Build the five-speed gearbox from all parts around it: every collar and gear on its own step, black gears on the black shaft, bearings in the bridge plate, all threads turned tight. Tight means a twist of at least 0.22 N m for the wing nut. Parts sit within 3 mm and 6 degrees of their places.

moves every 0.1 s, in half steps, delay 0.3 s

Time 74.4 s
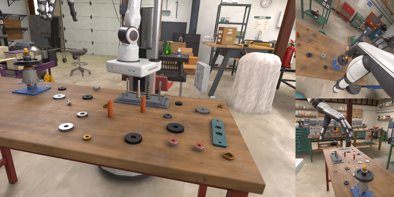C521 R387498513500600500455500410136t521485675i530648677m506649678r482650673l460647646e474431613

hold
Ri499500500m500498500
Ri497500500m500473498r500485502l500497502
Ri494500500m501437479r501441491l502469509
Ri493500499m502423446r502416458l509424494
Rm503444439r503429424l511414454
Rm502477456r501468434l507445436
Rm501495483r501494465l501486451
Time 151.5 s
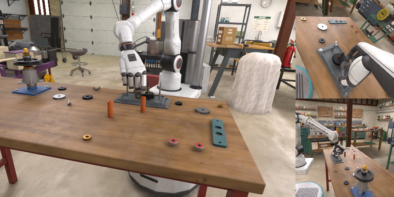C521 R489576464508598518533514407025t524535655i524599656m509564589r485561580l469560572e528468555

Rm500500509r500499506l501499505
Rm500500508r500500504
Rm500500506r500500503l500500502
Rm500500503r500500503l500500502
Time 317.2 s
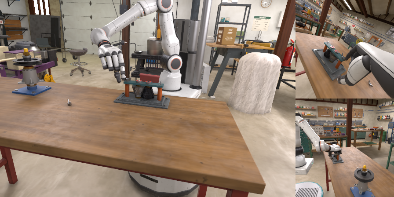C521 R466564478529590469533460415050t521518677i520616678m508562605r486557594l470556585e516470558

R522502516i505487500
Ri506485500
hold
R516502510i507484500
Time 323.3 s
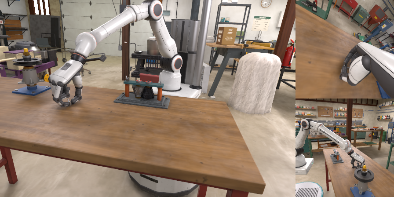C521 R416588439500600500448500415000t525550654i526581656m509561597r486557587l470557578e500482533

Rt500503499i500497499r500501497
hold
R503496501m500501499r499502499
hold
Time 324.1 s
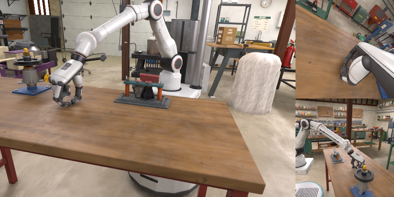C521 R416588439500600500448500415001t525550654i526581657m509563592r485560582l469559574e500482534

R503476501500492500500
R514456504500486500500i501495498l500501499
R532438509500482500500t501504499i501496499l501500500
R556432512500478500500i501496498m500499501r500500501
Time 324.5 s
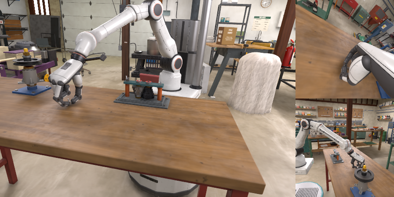C521 R416586439500600500450500413001t525550654i526581657m509564590r486561580l469559573e500482534

R580434515500476500500t501505498i501495497
R594446519499478498500t501506498i501494497m501500500r500500499
R601456521501478497500t501507497i501493497m500501499
R603462520501478497500
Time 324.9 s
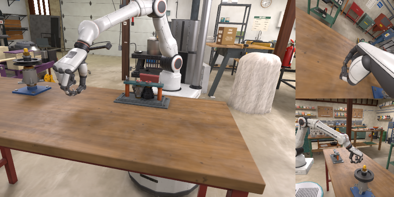C521 R427572441499600500464499407001t525550655i526581657m509563590r486561581l469559573e508476540

R607466519501476497500t501508497i501492496
R607472521501476497500l500501500
R610474522501476497500
R607476521501478497500
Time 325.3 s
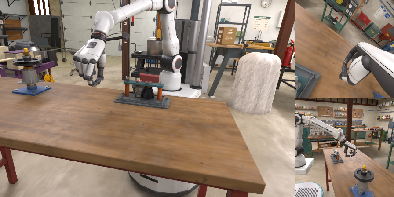C521 R449564445499600499480499402001t525550655i526581657m509564589r486561580l469559573e521470550

R607478521503478495500
R607480521503476495500
R608482523501476497500
R607484521501478497500
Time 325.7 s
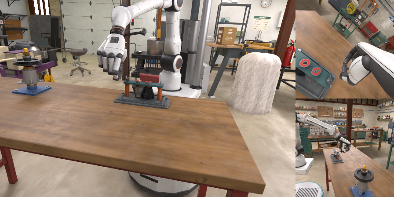C521 R472559450499600499497499400001t525550655i526581657m509564589r486561579l469560572e532468560

R610486522501476497500
R607492521501476497500
R603500520501478496500
R583512516501480496500
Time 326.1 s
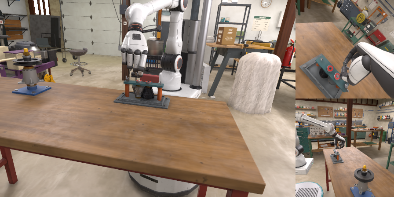C521 R495555454498600499514500401001t525550655i526581657m509564589r486561579l469560572e540468572

R556526512501482497500
R527526504501488497500
hold
R501502502
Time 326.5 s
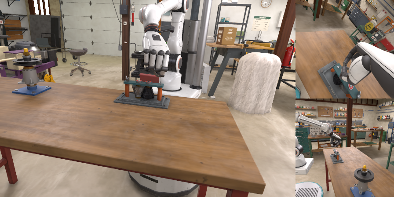C521 R513557457498600499529500404001t525550655i526581657m509564589r486561579l469560572e543469578

Rt500505498i501494497l501500500
Rt500503498i501496498
Rm500499501r500500501l501499501
Rm500499502r500499502l501499502
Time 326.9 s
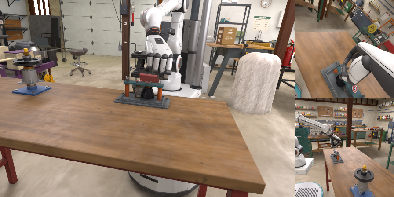C521 R514559458499600500531500405001t525550655i526581657m509564589r486561579l469560572e542468578

R498500501
hold
R498500501
hold
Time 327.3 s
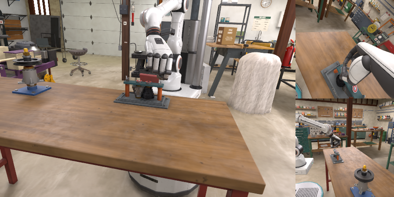C521 R514559458500600500531500405001t525550654i526581657m509563591r486560581l469559574e542468578

Rm500500501r500500501
R501500502
R501502502497500503500
R499506503494500506500
R499506504494500508500
R501506504494500508500
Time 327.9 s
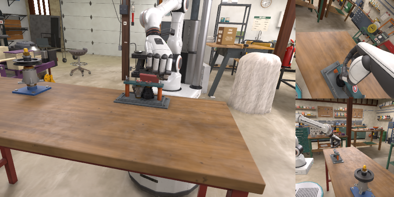C521 R514560457498600498531499405001t525550654i526581657m509563592r486560582l469559574e543468578

R501508502
R501512502
R499516503
R498514501
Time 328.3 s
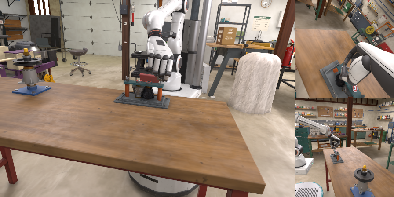C521 R513561458494600495531497405001t525550654i526581657m509563592r486560582l469559574e544469581

R500508500
R500502500498500501500
Rt501505499r499500499
Rt501506499i501495498m500500499r499501498l500500499
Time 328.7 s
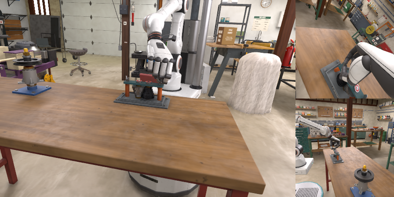C521 R513564458494600495531497405001t525549654i526581657m509563592r486560582l469559574e543469580

Rt501505499i501496498
Rt500501499i500499499r501500500
Rt500499500i500501500m500500501r501499501l500500501
Rt500498500m500500501
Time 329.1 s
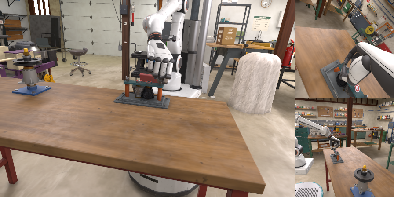C521 R513564458493600494531497405001t525549654i526581657m509563591r486560581l469559573e544469581

Rt500498500i500502500r500500501
Rt500497500i500503500l501500500
Rt500494500i499507500m500500502r500500502l501499501
Rt499489501i498512500m500499507r500497504l501498505
Rt498485503i497515500m500500508r500497505l500499505
Rt495484511i496517508m500500508r500497505l500500505
Rt497486517i497517518m500499506r500498504l500500504
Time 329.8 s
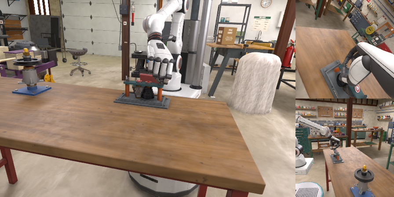C521 R513564458494600494531497405010t525544655i526587657m509563593r486560583l469558575e543469580

Rt499488517i499510518m500499505r500500503
Rt502494510r500500503
Rt501499504i500503504l501499502
Rt501501501r499500502
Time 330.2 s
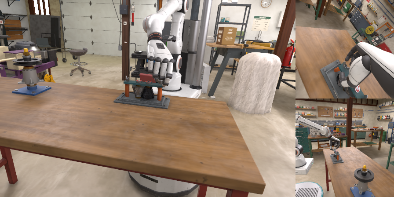C521 R513564458494600494531497405040t521524669i521610671m509562603r486556590l469557582e543469580

Rt502498501r499501502
Rt501497500l501499501
Rt498498500r500501501
Rt498500500
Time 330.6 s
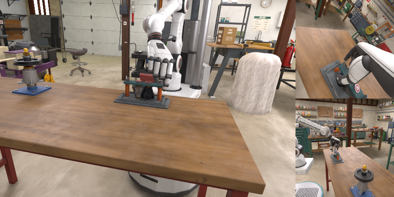C521 R513564458494600494531497405045t522521676i521614678m509562605r486556592l470556584e543469581

hold
hold
R499488503
R499478503499498498500t500499500
R497476503493496490500
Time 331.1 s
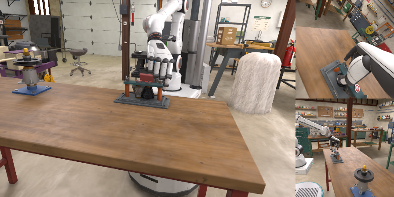C521 R513564458494600494531497405048t521519677i521614678m509562605r486557594l470555585e543469581

R495480504486494481500
R490480509482494476500
R486482517482494476500
R482492522484492476500
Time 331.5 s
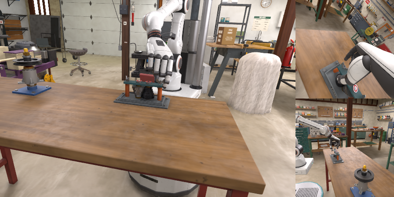C521 R513560458498600491533492406048t521518677i521614678m509562605r486557594l470555585e545469581

R481500525484492476500
R482506522484494476500
R485504519485494478500
R491504511491496484500
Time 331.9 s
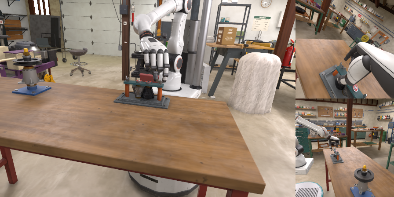C521 R511557461517596477535473410048t521518677i521614678m509562605r486557594l470555585e546469577

hold
hold
hold
hold
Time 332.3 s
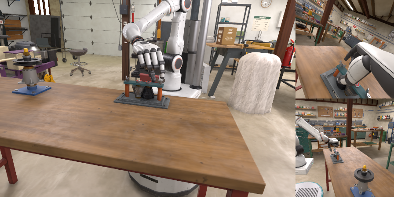C521 R510557463530590469533459415048t521518677i521614678m509562605r486557594l470555585e543468572

R498508501
R498518501
R498522501
R496520499
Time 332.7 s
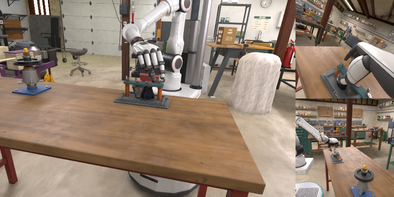C521 R510558463530590469533460414048t521518677i521614678m509562605r486557594l470555585e543468572

R490514501
R484508503
R476502512
R474500519
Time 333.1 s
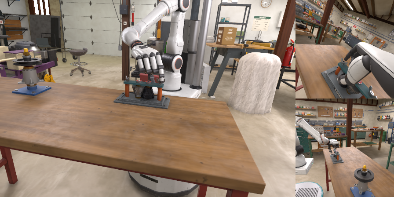C521 R509562463530590469533460414048t521518677i521614678m509562605r486557594l470555585e541468569

R479500528
R492500534
R505500534
R517500533
